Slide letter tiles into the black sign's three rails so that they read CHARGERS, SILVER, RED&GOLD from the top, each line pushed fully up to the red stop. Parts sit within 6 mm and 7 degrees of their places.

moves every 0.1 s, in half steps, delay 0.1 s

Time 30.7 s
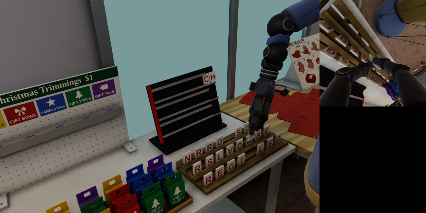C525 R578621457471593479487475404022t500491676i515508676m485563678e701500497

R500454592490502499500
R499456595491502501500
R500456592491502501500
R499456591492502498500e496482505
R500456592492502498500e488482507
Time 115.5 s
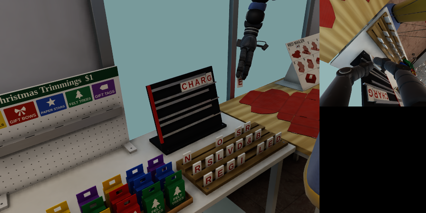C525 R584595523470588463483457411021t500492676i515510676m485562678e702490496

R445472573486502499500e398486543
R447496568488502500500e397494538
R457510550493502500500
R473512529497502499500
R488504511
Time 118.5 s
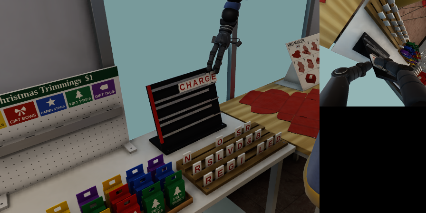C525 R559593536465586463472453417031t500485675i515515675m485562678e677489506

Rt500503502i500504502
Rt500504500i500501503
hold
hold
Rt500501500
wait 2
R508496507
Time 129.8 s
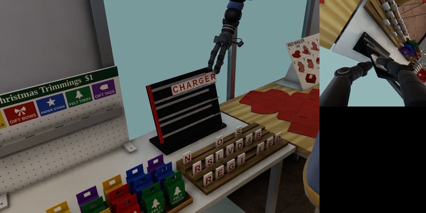C525 R561592537462585464470452418030t500488677i515519678m485562678e682490505

R554472434508492498500
R543490415511492498500
R526522409511492498500e547508478
R512550412510490497500
R503564417508490498500
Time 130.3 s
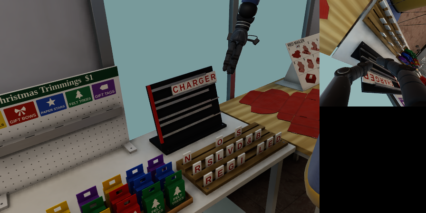C525 R573590520465589470475460412030t500488677i515518678m485562678e699490498

R501570421509492499500
R502570420512492500500
R502568420512492500500
R501570418509492499500e493518504
R502568423509492499500
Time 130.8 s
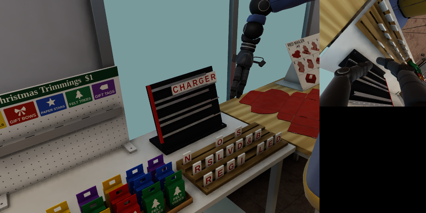C525 R574610499469592476481470407030t500488677i515518678m485562678e701496497

R501568433511492498500
R500566444509492499500
R502550464
R502536480
R501516490
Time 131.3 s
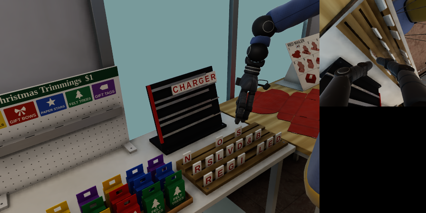C525 R574629483472594481488477404030t500488677i515518678m485562678e697502499

R501504495
R501498497503500501500
hold
R499496498500500500500
hold
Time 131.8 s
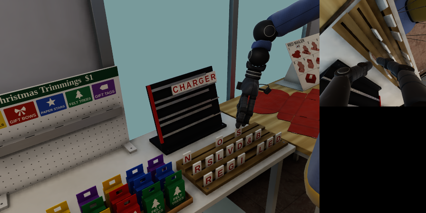C525 R574632482471594482488478403030t500488677i515518678m485562678e696503499

hold
R499512498
R499526498502500499500
R501526497e493504504
R501516495
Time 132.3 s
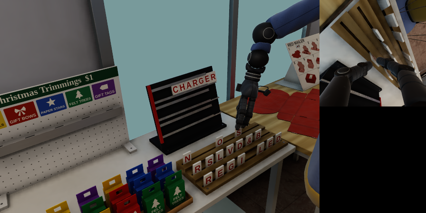C525 R574635483472594482488477403030t500488677i515518678m485562678e695505500

R503506494
hold
R501498497
hold
hold
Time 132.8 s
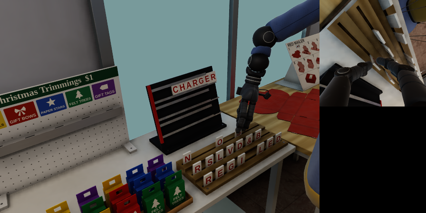C525 R575637482472594482488478403030t500488677i515518678m485562678e694505500

hold
Rt500504498i500488498
hold
Ri500490498
Rt500503498i500491497
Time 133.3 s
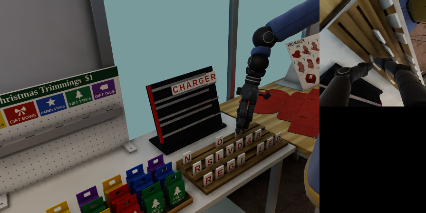C525 R574638482472594482487478403024t500490676i515511677m485562678e694505500

Rt500505497i500488495
Rt500507496i500485494
Rt500509496i500483492
Rt500510496i500482491
Rt500512496
hold
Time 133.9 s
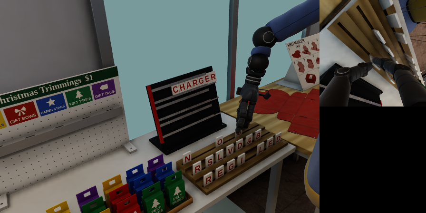C525 R574638482472594482487478403023t500490675i515508676m485562678e694505500

hold
hold
R500476496
R499452498
R500428507498500501500
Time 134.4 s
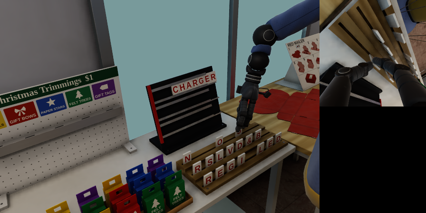C525 R575634482472594482487478403022t500491676i515508676m485562678e695504500

R501414518496502500500
R503414542490502499500e524470489
R505424564486502499500e512470497
R504430579486502499500
R506436582486502499500
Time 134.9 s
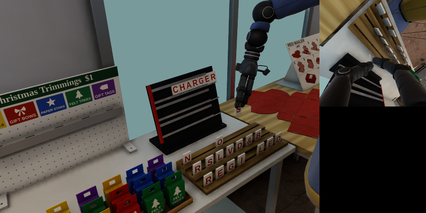C525 R576613493471592475486470406022t500491676i515508676m485562678e701497497

R507438581487502501500
R507438581488502500500
R506436582487502498500
R504438583487504498500
R497448587487504498500e450480522
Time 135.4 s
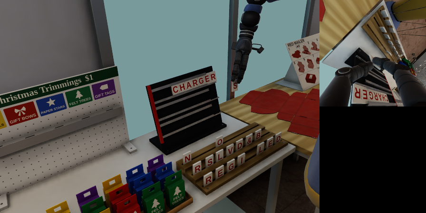C525 R578596517470588464484458411022t500491676i515508676m485562678e699492498

R487460590488502500500e431476528
R472480583490502499500
R464500569490502499500
R467512547
R475512528499500498500
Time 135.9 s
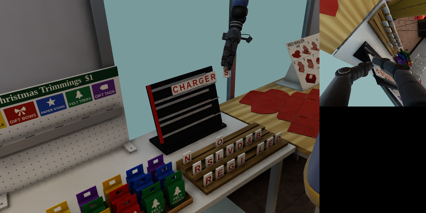C525 R572590539469583454482447417022t500491676i515508676m485562678e681488505

R487506510
R496500500
hold
hold
hold
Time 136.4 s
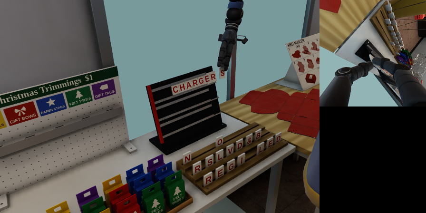C525 R570592542469583454481448417022t500491676i515508676m485562678e675489507

hold
hold
R491498492500502500500
R479498487499504498500
R471498482
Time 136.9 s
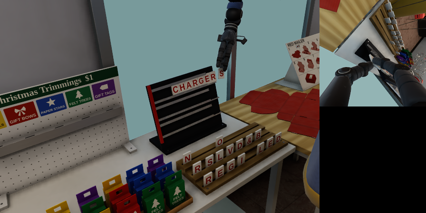C525 R568592541469583454481447417022t500491676i515508676m485562678e675489507

R468498477
R470496476503506501500
R474496478505512501500
R483496482505514501500
R487496485504514500500t500502499i500497499
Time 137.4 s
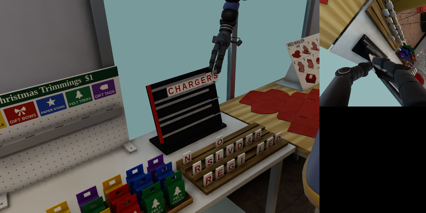C525 R560592536467585458475449417022t500491676i515508676m485562678e675491507

R490498490503510501500t500503498i500496498
R494500494t500504496i500494496
R497498495501502502500t500506495i500491495
Rt500507495i500488494
Rt500508497i500487494
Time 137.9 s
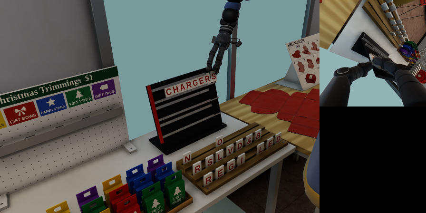C525 R558593535464585462470451418023t500490674i515508675m485562678e678492506

hold
Rt500497504i500511502
Rt500495505i500512501
Rt500493506i500511500
R501498497t500496503i500510501
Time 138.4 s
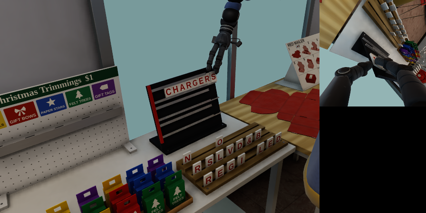C525 R558593535464585462470451418030t500487678i515517676m485562678e679492506

Rt500501499i500503502
Rt500504497i500499502
Rt500503497
Ri500497500
hold
Ri500499500
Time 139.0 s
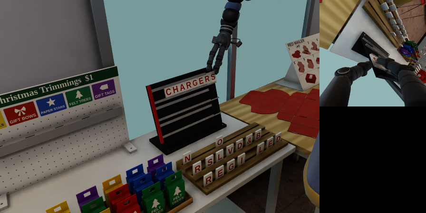C525 R558593535464585462470451418030t500488677i515519678m485562678e679492506

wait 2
R503498501506498499500
R506500503514496501500e510494497
R509502499522494506500
R511502496529492506500
R512500493533490509500
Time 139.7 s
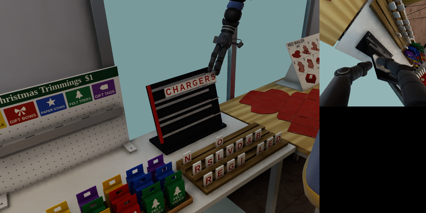C525 R560594536463589472474461412030t500488677i515519678m485562678e682491505

R509500492535490508500
R510502490535492508500
R508502486533492509500
R507502484533490509500
R507502484532490507500e546504480
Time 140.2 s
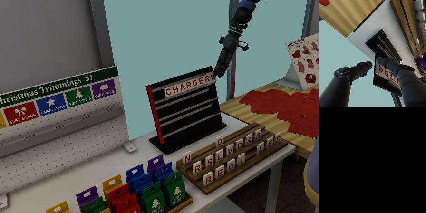C525 R562595535458591497485490402030t500488677i515519678m485562678e696492499

R509504483532492507500
R507502484535490508500
R507504484535490508500
R507504484533490509500
R505504485533492509500
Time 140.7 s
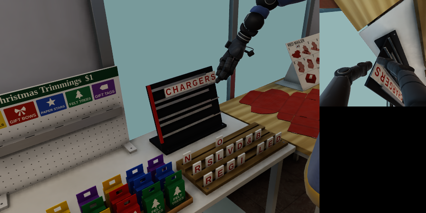C525 R564597532452585521493521402030t500488677i515519678m485562678e708495494

R506504487533492509500
R505504485533490509500
R506504487533490509500
R505504485533490509500
R508504486533492509500
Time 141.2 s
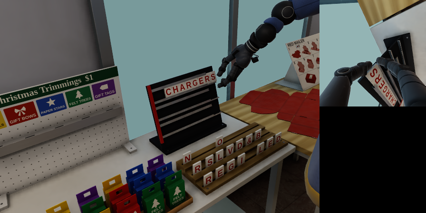C525 R566598530443571541499549413030t500488677i515519678m485562678e718499487

R505502493520494507500
R502500496
hold
hold
hold
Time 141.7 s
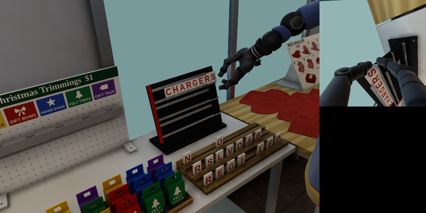C525 R567599529440564547500559420030t500488677i515519678m485562678e722501484

R500496496
hold
hold
hold
R492496493
R483496487
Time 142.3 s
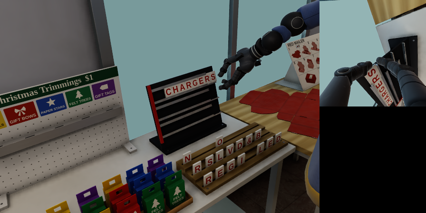C525 R566599529439564547500559420030t500488677i515519678m485562678e722501484

R475498480
R468498477
R462496474e463496524
R457496469t500501499e460494527
R459494473e465500523
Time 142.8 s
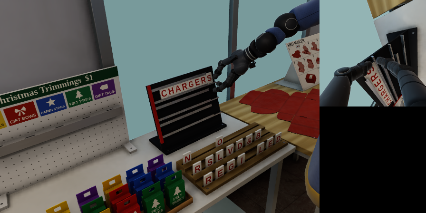C525 R558599524439564547500559420030t500488677i515519678m485562678e715501489

R467498475e471506517
R475496480
R486496487t500499500
R493496492t500499501
hold
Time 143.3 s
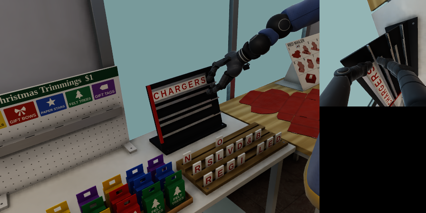C525 R551599519439564547500559420030t500488676i515519678m485562678e707502494

R498496497
Rt500501500
R500496496t500502500
R510490490
R522484478499500498500t500503499
R529480454493502495500t500501499
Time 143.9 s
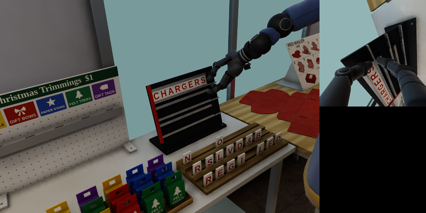C525 R553598518440564547500559419029t500489677i515519678m485562678e708502493

R526482429484504493500t500499499
R505502416476506491500
R482524409471506489500t500499500e436484537
R469536410469508486500e408488548
R468538408469508486500e403490549
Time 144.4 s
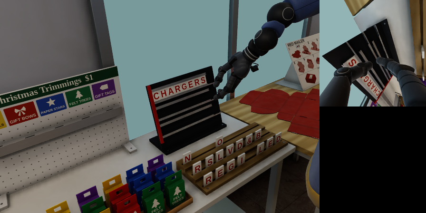C525 R554600498446576536500543410030t500488676i515519678m485562678e704499495

R468540405469508486500
R471538406469506486500
R472536408467506487500
R471538406467508487500e407504526
R469538407470508487500e407506523
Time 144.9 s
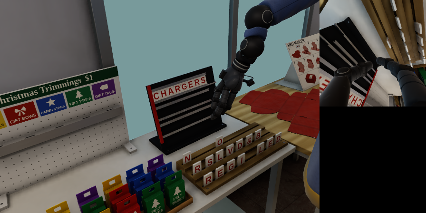C525 R546612472457589514497514401030t500488676i515519678m485562678e677499507

R470538409470506487500e417514516
R470540409468506488500
R472544412470506487500
R476550426472506488500
R482556441474504492500
